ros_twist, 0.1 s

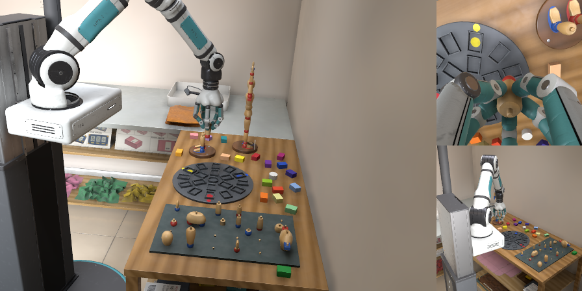R 419 423 184, 0 -1 -100, 90 44 0, 21, tips 0 -18 146, 18 -6 146, 11 15 146, -11 15 146, -18 -6 146. Base. Camera 809 -1038 790, -21 89 -41, 96 26 6

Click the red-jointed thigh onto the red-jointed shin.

twist: {linear: {x: -0.085, y: 0.216, z: -0.019}, angular: {x: 0.00, y: 0.00, z: 0.00}}
gripper: {position: 0.007}
thumb: {thumb_x: 0.000, thumb_y: 0.000, thumb_z: 0.000}
index: {index_x: 0.000, index_y: 0.000, index_z: 0.000}
middle: {middle_x: 0.000, middle_y: 0.000, middle_z: 0.000}
ring: {ring_x: 0.000, ring_y: 0.000, ring_z: 0.000}
little: {little_x: 0.000, little_y: 0.000, little_z: 0.000}
cmd_vel: {linear: {x: 0.000, y: 0.000}, angular: {z: 0.00}}
